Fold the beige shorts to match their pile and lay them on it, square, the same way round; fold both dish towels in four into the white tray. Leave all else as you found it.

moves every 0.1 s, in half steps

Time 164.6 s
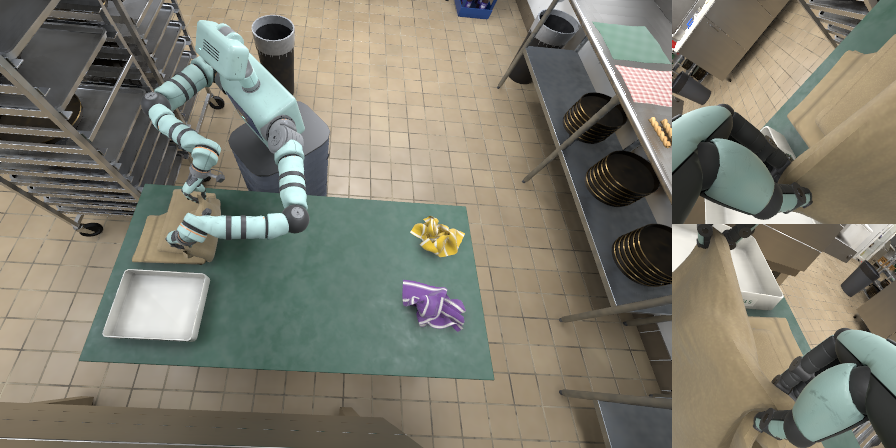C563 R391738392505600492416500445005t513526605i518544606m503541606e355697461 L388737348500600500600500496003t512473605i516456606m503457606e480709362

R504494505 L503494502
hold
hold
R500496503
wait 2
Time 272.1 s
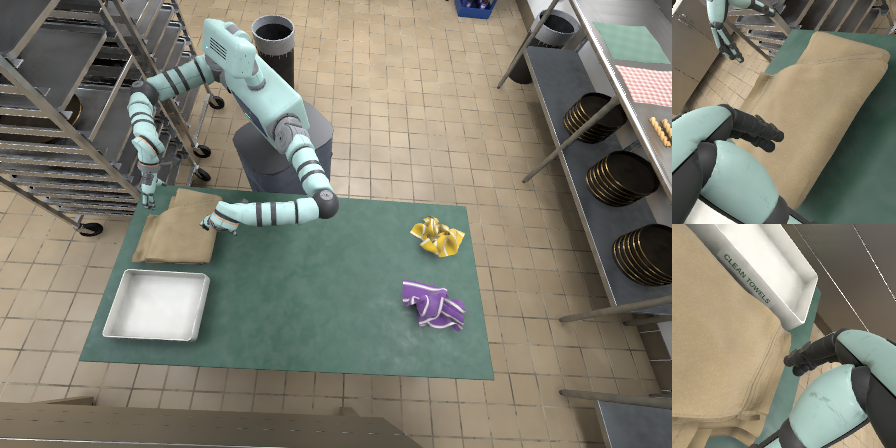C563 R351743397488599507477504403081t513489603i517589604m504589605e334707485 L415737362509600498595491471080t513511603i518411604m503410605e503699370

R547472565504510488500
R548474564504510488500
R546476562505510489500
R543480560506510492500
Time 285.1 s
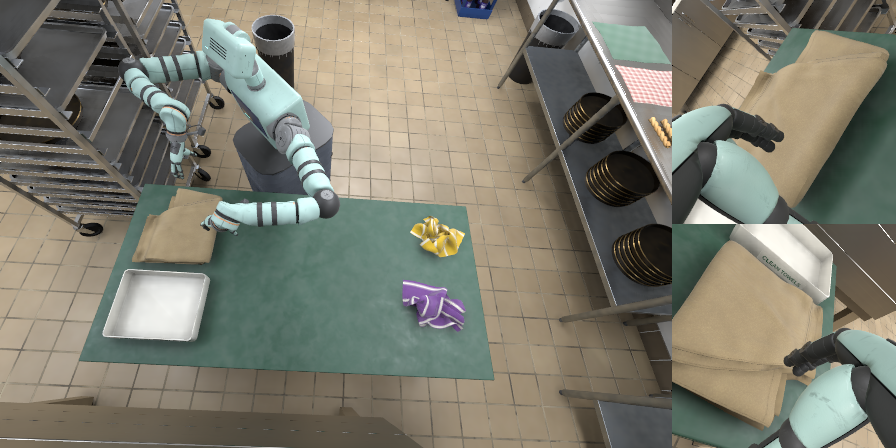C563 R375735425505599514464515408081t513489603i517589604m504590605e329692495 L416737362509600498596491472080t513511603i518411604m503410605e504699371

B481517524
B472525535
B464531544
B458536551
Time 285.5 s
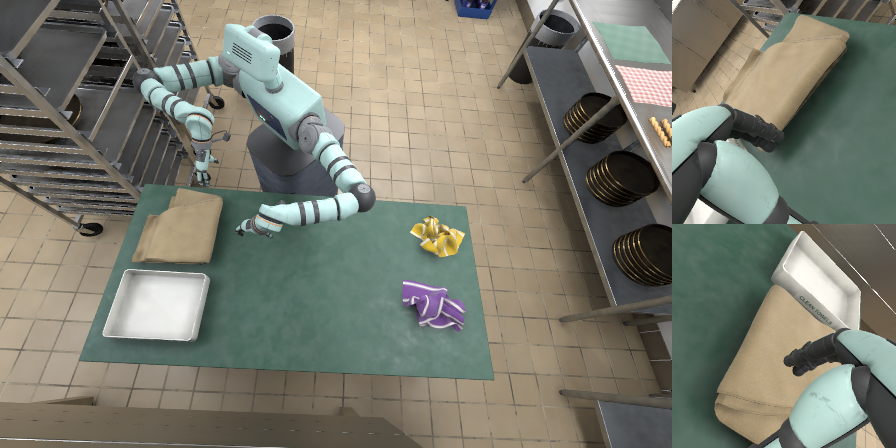C563 R397735419504599514473514405081t513489603i517589604m504590605e346692483 L445737359509600499598491481080t513511603i518411604m503410605e533698377

B454539556
B452540559
B452540559
B454539557
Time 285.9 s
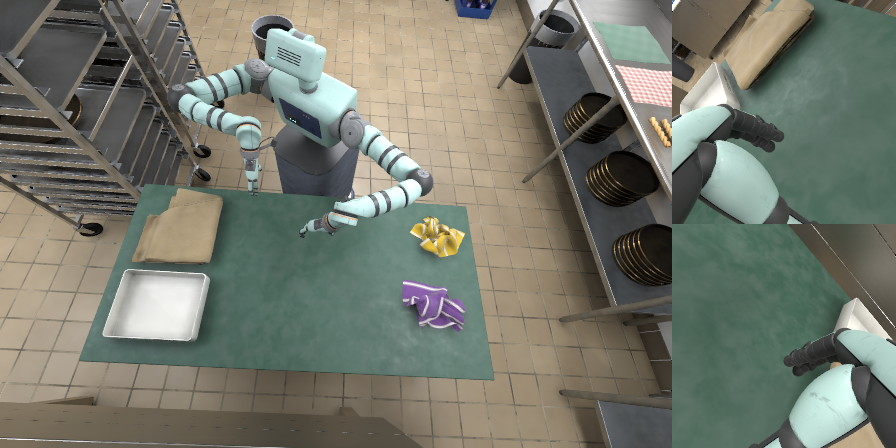C563 R446735411500599515492515401081t513489603i517589604m504590605e377692466 L504737362509600500600491501080t513511603i518411604m503410605e580699394

B458535552
B464531545
B471525536
B480518526
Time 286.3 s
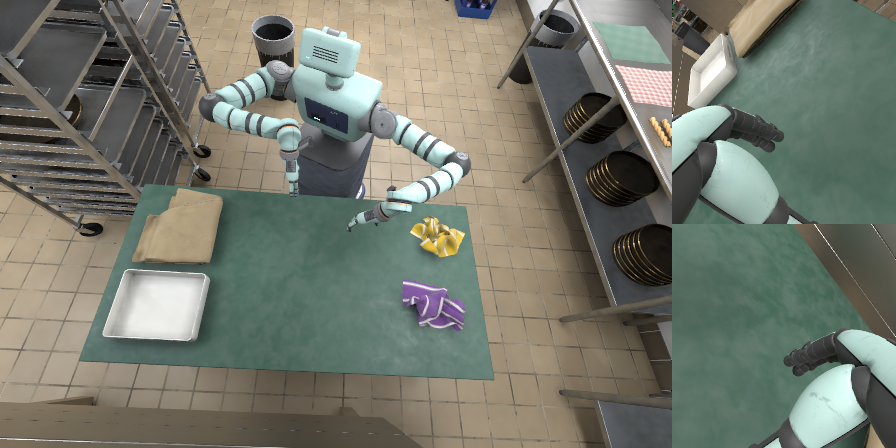C563 R475735411498599514504514401081t513489603i517589604m504590605e403692457 L538737370508600501599492513080t513511603i518411604m503410605e614699413

B489510514
B496505506
B497510509
B495521520
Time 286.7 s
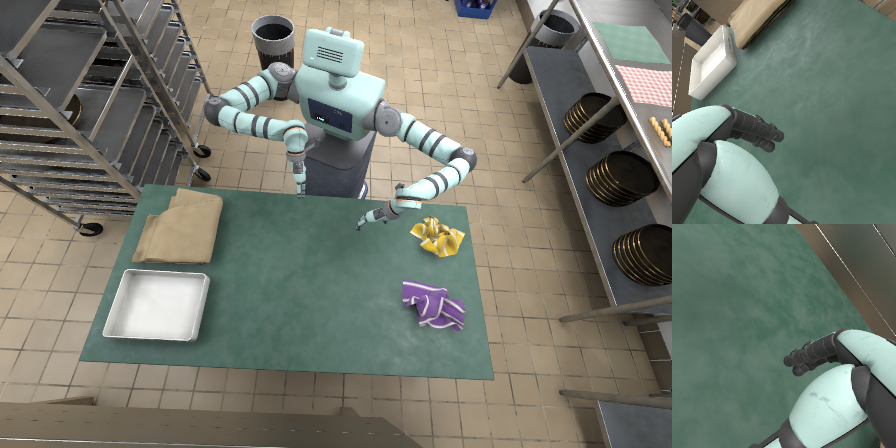C563 R482735410499599515508515401081t513489603i517589604m504590605e411692454 L548737371510600502598490517080t513511603i518411604m503410605e623700418

L515498503499500502500 B492532531
B488542540
B485551547
B483557553
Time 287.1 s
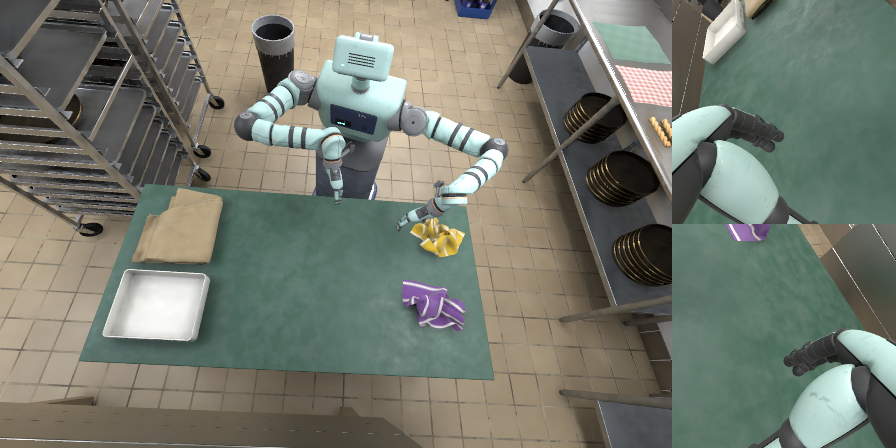C563 R519735404496599514521514403081t513489603i517589604m504590605e437692439 L589737375508600503595491530080t513511603i518411604m503410605e652698430

B482560557
L498496503 B482560558
B483558556
B484554552
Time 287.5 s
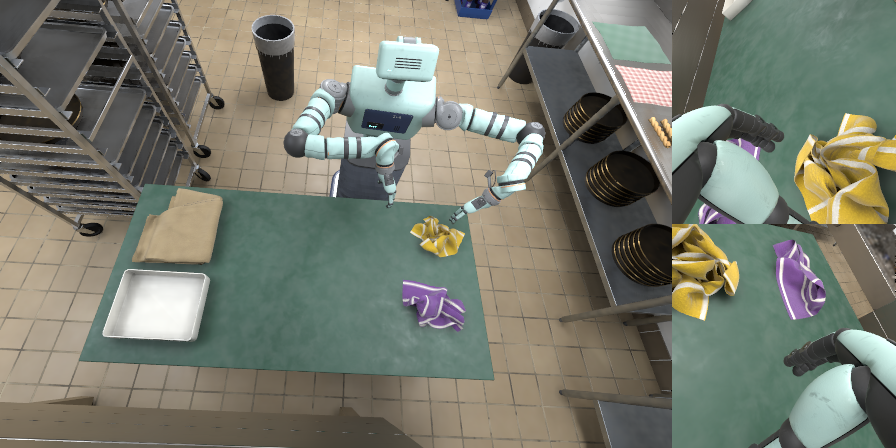C563 R559735403494599513536515408081t513489603i517589604m504590605e478692423 L633737384508600504589491544080t513511603i518411604m503410605e691699451

B486548546
B488540539
B491531529
B495520518
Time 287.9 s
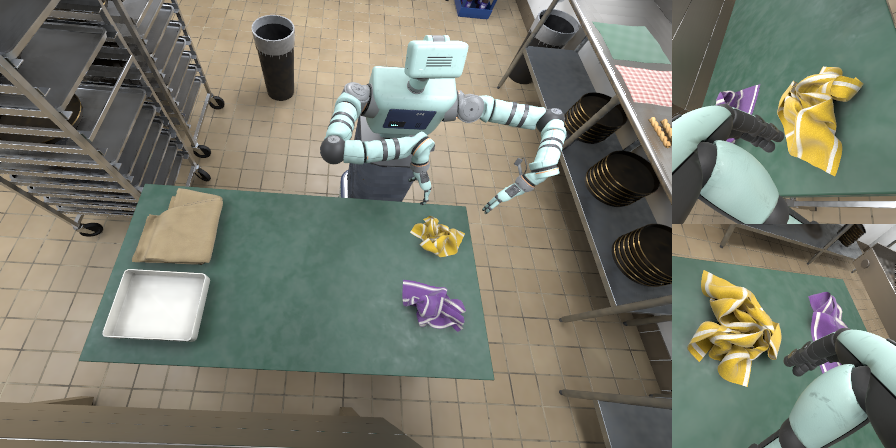C563 R593735408492599512547515413081t513489603i517589604m504590605e507692417 L668737398507600505583492555080t513511603i518411604m503410605e716699470

B498508508
hold
hold
hold
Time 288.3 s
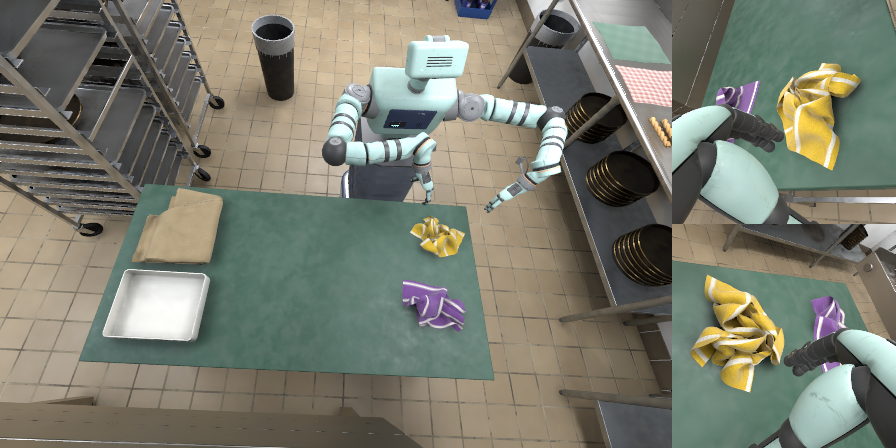C563 R593735407493599513548514413081t513489603i517589604m504589605e510692417 L668737399508600505583491556080t513511603i518411604m503410605e719699472

hold
hold
hold
hold
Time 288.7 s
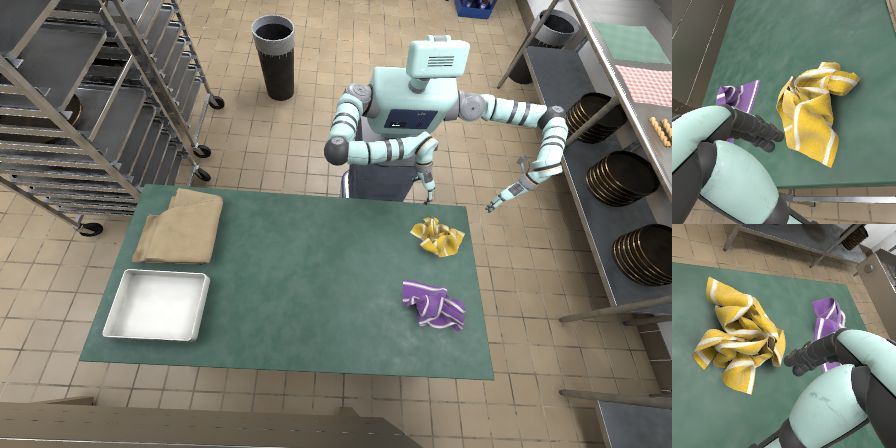C563 R594735408492599512548515413081t513489603i517589604m504590605e511692416 L670737399507600505582491556080t513511603i518411604m503410605e719699473

hold
hold
hold
hold
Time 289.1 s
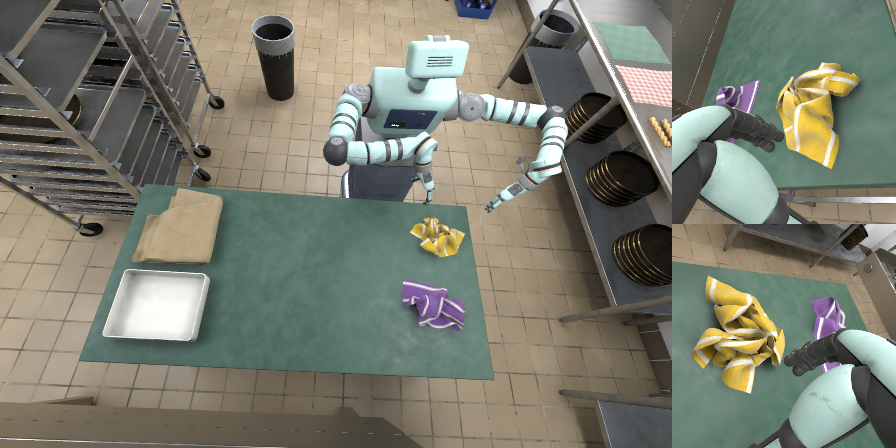C563 R594735407492599512548515413081t513489603i517589604m504590605e511692416 L669737399507600505583491556080t513511603i518411604m503410605e719699473

hold
hold
hold
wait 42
R500498497498504499500t500503501i500497501m500496500 L494498498500498500500t500492501i500508501m500504500
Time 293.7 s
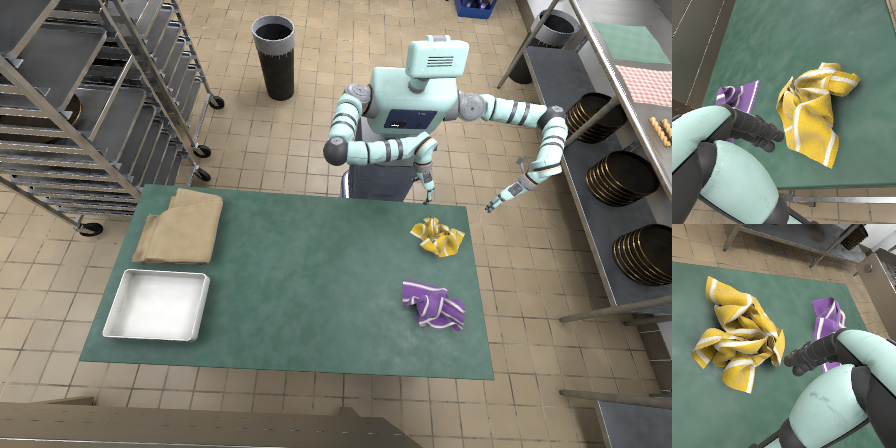C563 R594735407492599512548515413081t513489603i517589604m504590605e511692416 L669737399507600505583491556080t513511603i518411604m503410605e719699473

R501500491498510499500t500509501i500491501m500491500 L487498494499496502500t500486501i500513501m500509500
R501502488497512500500t500511501i500488501m500488500 L483498490499494502500t500484501i500515501m500512500
R500502486497514500500t500512500i500488500m500488500 L483500490497494500500t500487500i500513500m500512500
R500504486496516499500t500512500i500490500m499488500 L481502489497494500500t500494500i500506500m500512500
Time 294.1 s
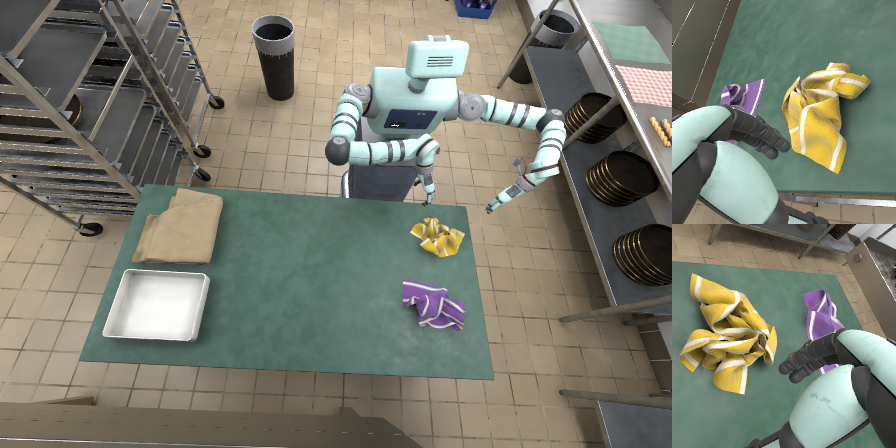C563 R595736405493599512541513410068t513498605i517578606m504580605e513691416 L667737397506600505581492559062t513497604i518424605m504420605e718701470

R502506487496516499500t500512500i500489500m499488500 L478504489499492502500t500493500i500505500m500511500
R503510485496516499500t500513500i500489500m500488500 L479506488499490502500m500501500
R503512482496518499500t500504500i500499500m500499500 L480510486499490502500t500489500i500507500m500499500
R503516482496520499500t500510499i500495499m500498499 L478514487497490500500t499500500i500501500m500501500
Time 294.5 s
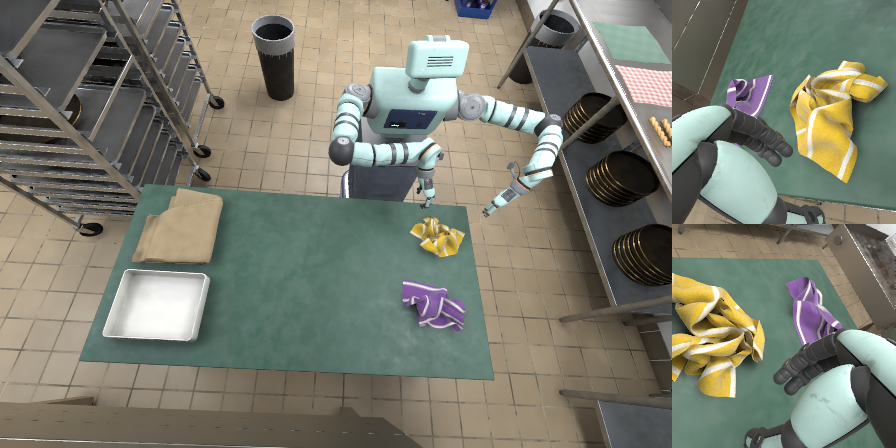C563 R596739400495599509528510404040t513513604i517566606m503566605e516691416 L662740393505600504576494564046t513488604i518432605m504428605e717704466

R504520483496522499500t500502500i500497500m500497500 L476516485497490500500t500494500i500504500m500505500
R504522483494522498500t500502500i500497500m500498500 L478518487496490502500t500503500i500499500
R504522483494522498500t500508499i500493499m500495500 L478522487498490503500
R505526486496524499500t499500500i500499500m500500501 L478524487499490502500
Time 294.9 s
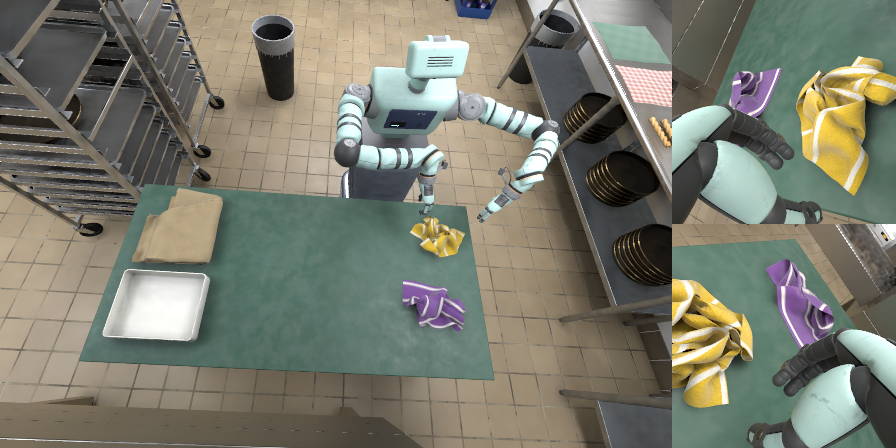C563 R597744396497600506511507401034t513517604i517563605m503564605e520691415 L658745389503600503571496570041t513487604i518433605m504432605e716708463

R506530485496524499500t500507499i500495499m500497500 L478526487497490500500
R505532486494522498500t500496500i501502500m500499500 L479530488496490502500
R505532489494522498500m500499500 L482530487496488502500
R507532490494524498500t500496501 L481530489499488502500
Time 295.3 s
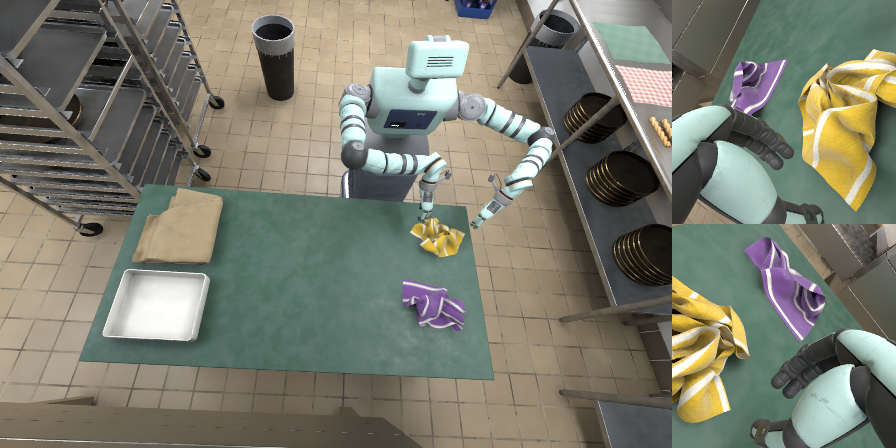C563 R599751393499600504496504400030t513519604i518560605m503562605e527694414 L654751386502600502566497575043t513488604i518433605m504433605e714713459

R507532490494524498500 L481530489499490502500
R506532492496520499500 L485532490496490502500
R506534495496518499500 L485530490496490502500
R506536495498516499500 L486532492500492500500
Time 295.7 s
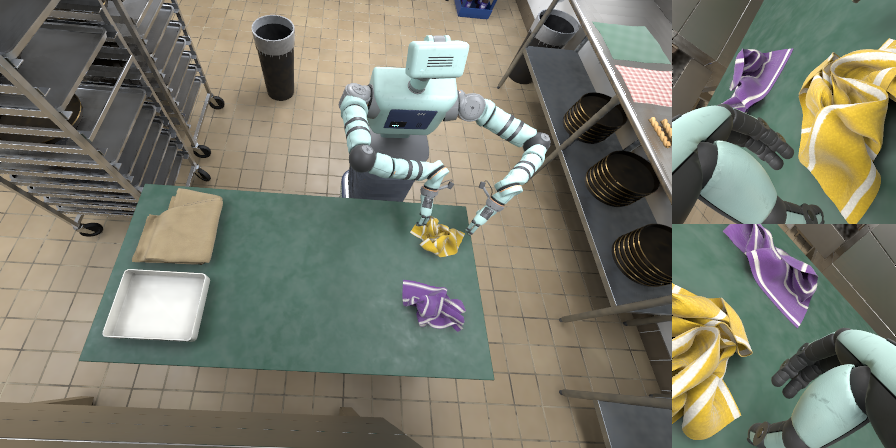C563 R601760390500600500477500403034t513516605i518562605m503562606e534697414 L650759383500600500559500581043t513488604i518433605m504433605e712718457

R505536496500514500500e523534499 L487536494500494500500
R505538496500510500500 L487538494498496499500
R505538496498508499500 L489538495498496499500
R504536498498508499500 L491538496500496500500
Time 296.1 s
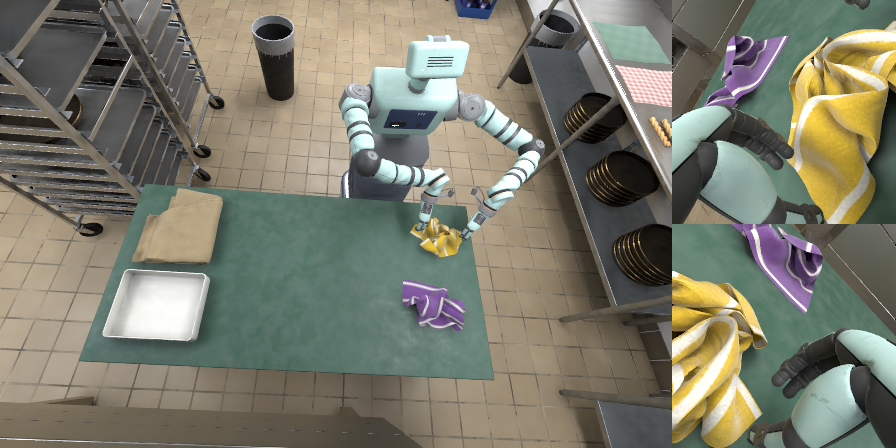C563 R602769389500600500469500405034t513516605i518562605m503562606e538703414 L648768381500600500555500583043t513488604i518433605m504433605e710724455

R503534500500508500500 L492536497500496500500
R503532500500508500500 L492530497498496499500
R502526501498506499500 L494526498
R502514501 L497514500500498500500
